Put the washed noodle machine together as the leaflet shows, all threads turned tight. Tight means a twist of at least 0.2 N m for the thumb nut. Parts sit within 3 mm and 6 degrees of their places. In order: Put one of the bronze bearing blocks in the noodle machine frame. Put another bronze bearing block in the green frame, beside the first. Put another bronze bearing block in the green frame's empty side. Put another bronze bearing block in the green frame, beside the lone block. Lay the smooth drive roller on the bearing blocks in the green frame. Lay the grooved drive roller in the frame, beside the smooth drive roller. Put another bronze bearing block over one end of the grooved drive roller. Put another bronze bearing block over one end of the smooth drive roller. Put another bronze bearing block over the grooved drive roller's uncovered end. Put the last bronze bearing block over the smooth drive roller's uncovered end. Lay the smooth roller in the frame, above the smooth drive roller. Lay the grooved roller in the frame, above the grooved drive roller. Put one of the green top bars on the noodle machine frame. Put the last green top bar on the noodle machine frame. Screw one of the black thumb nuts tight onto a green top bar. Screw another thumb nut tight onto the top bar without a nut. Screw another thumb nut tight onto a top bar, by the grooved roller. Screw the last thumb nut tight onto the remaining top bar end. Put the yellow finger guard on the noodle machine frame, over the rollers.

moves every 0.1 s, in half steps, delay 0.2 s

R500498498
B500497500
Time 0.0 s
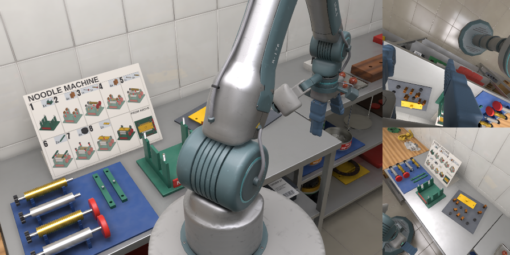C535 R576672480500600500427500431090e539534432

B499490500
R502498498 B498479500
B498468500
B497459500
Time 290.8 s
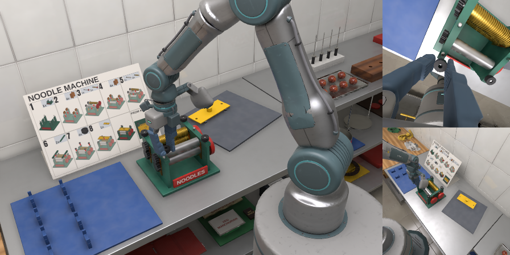C535 R472697499500600501572500569024e532568460

R493508507500502502500
R500506502500510502500
R504502497500520502500
R504504497500532500500
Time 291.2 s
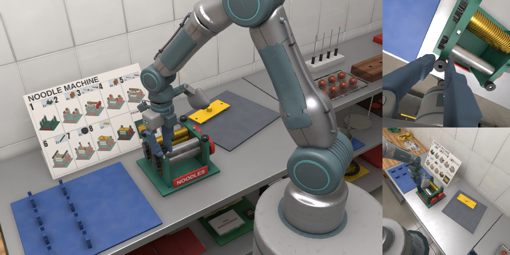C535 R470699501500600500573500569024e529570463

R503504495500542500500
R505504495500554500500
R505502493500558500500
R503500495498540500500
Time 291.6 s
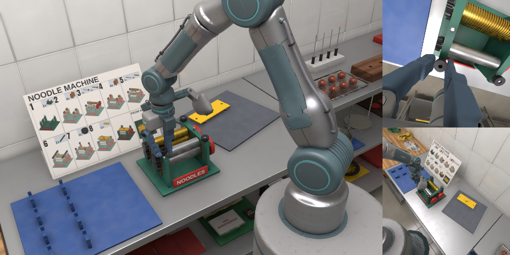C535 R470700501499600500586501550024e529570463

hold
hold
hold
R504502497502510500500
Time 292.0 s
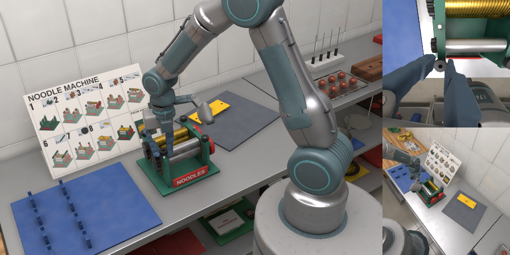C535 R470701500499600499597501523024e529570463

R504506497500522500500
R503504495500542500500
R503502493500562500500
R500500490500586500500
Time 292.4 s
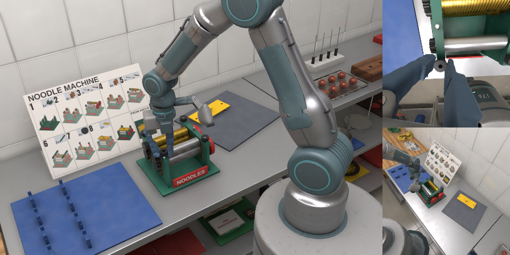C535 R470702500499600500599501516024e528570463

R500498488498606500500
R496498489498614500500
R494498489498616502500
R492498491498616502500
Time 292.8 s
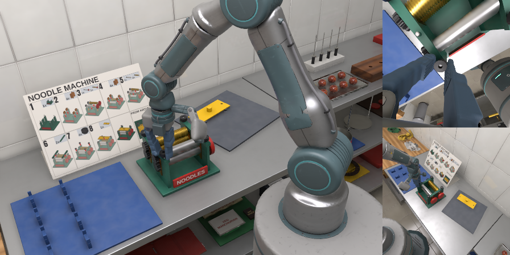C535 R470702498500600500590500455024e528570462

R493498493496614503500
R491498496498614502500
R491498498498616500500
R490498502498616500500
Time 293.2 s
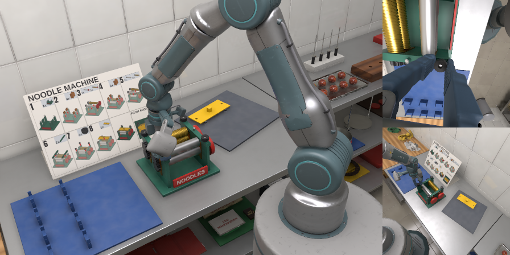C535 R468702497500600500524500403024e527571462

R491498504498616502500
R493498505500616502500
R495498507500616500500
R498498509500616500500
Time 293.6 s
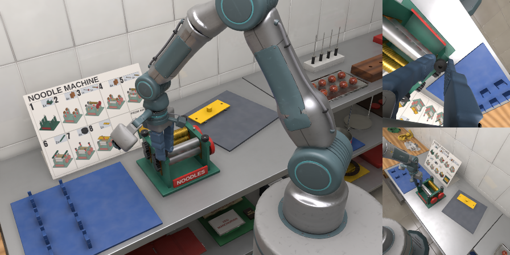C535 R466702497500600499441499419024e526571463

R498498511500616500500
R502498510500616500500
R504498511500616500500
R506498511500616500500
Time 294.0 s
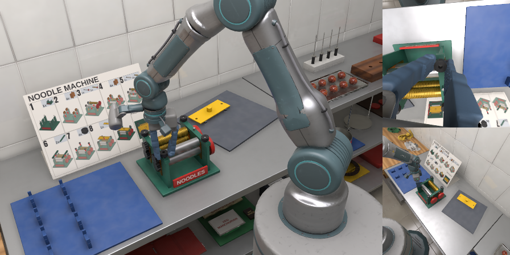C535 R464703499499600499402499483024e525572464

R510498508500616498500
R511498506498616498500
R513498506498616498500
R515496503498616498500
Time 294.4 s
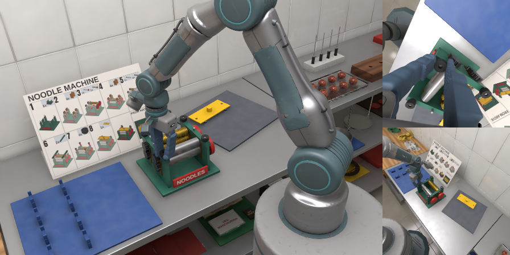C535 R465703501498600499423499564024e525572465

R515496501498608498500
R510496500500568498500
R506496499500524498500
hold
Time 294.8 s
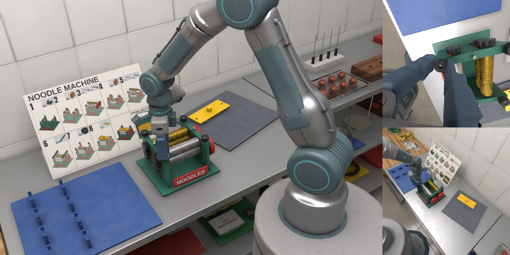C535 R468703502498600500509500600023e527572465

hold
R502496500500502498511
hold
R502496500500500500500
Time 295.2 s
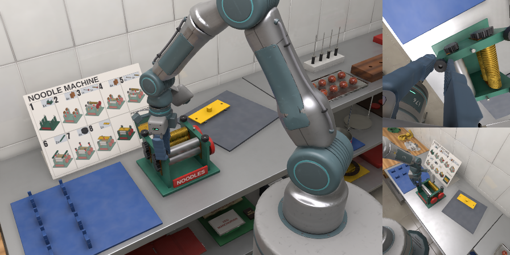C535 R468703502499600500519500598023e527572465

hold
R502498500500492500500
R496498503502454500500
R491498504504412501500
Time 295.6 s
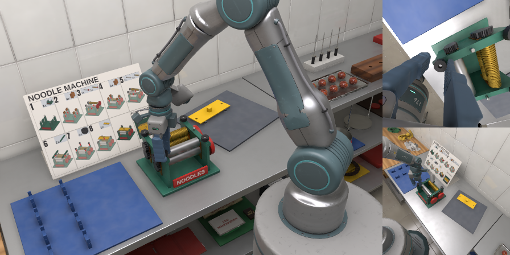C535 R468702502500600500520500598034e526572465

R490498500504392501500
R489498496504390501500
R490498492505390503500
R492498489503390505500
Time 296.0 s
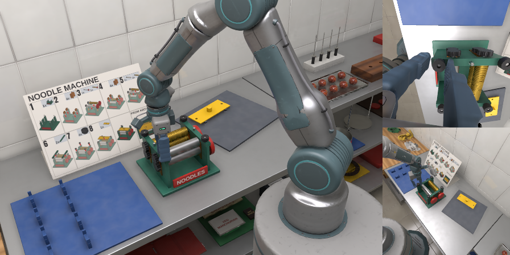C535 R466702503499600502466498594034e526572465

R495496487501390506500
R497496486501390506500
R499498484501390506500
R503498483501390504500
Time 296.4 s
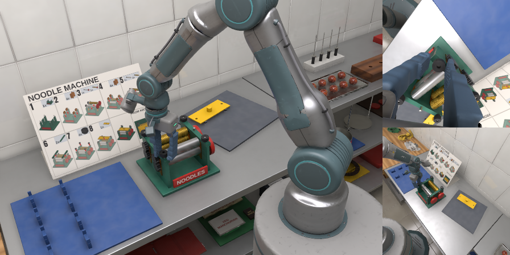C535 R464703501495600502408495539034e526572464

R505498485499390504500
R509498486498390502500
R512498487498390502500
R514498489498390500500
